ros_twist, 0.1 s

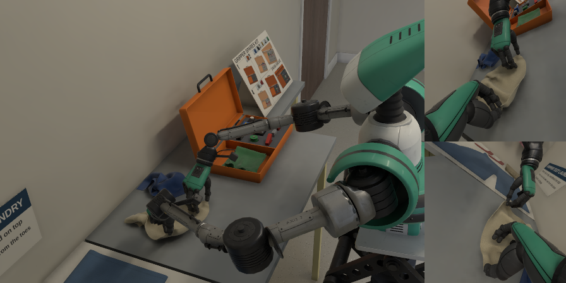R 601 -11 819, 0 0 -100, 17 99 0, 55, tips 15 12 125, 24 82 125, 6 81 125, -10 40 66, -21 39 59. L 617 177 848, 0 -2 -100, -61 79 -1, 0, tips 16 -41 122, 23 -55 124, 6 -55 124, -10 -43 56, -22 -42 51. Base. Camera -39 1122 1838, 39 -76 -51, -90 -42 -6

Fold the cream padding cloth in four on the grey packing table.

right_twist: {linear: {x: 0.000, y: 0.000, z: 0.000}, angular: {x: 0.00, y: 0.00, z: 0.00}}
right_gripper: {position: 0.055}
right_thumb: {thumb_x: 0.000, thumb_y: 0.000, thumb_z: 0.000}
right_index: {index_x: 0.000, index_y: 0.000, index_z: 0.000}
right_middle: {middle_x: 0.000, middle_y: 0.000, middle_z: 0.000}
right_ring: {ring_x: 0.000, ring_y: 0.000, ring_z: 0.000}
right_little: {little_x: 0.000, little_y: 0.000, little_z: 0.000}
left_twist: {linear: {x: 0.000, y: 0.000, z: 0.000}, angular: {x: 0.00, y: 0.00, z: 0.00}}
left_gripper: {position: 0.000}
left_thumb: {thumb_x: 0.000, thumb_y: 0.000, thumb_z: 0.000}
left_index: {index_x: 0.000, index_y: 0.000, index_z: 0.000}
left_middle: {middle_x: 0.000, middle_y: 0.000, middle_z: 0.000}
left_ring: {ring_x: 0.000, ring_y: 0.000, ring_z: 0.000}
left_little: {little_x: 0.000, little_y: 0.000, little_z: 0.000}
cmd_vel: {linear: {x: 0.000, y: 0.000}, angular: {z: 0.00}}
